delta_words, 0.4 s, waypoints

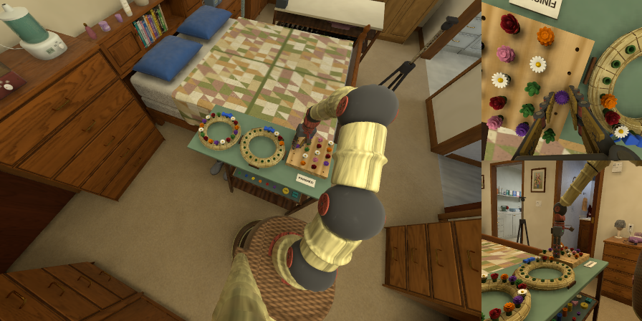R 355 859 535, 0 100 -1, -100 0 6, 29. Base. Camera 1717, 0 90 45, 100 0 0

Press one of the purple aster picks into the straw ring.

R left 1 up 2 close 6 B500500500
